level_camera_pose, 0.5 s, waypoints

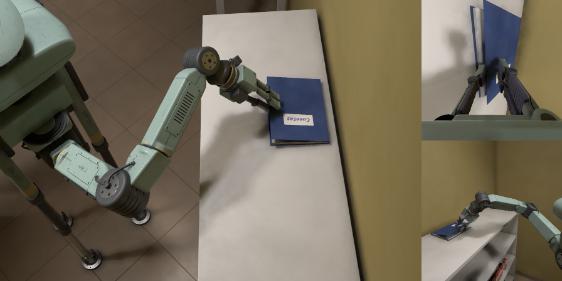R 80 1027 747, 68 73 0, 73 -68 0, 25. Camera 1079, -6 85 53, 100 8 0
R520757437568573500573432500025

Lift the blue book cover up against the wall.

R521749437579562499562421500025
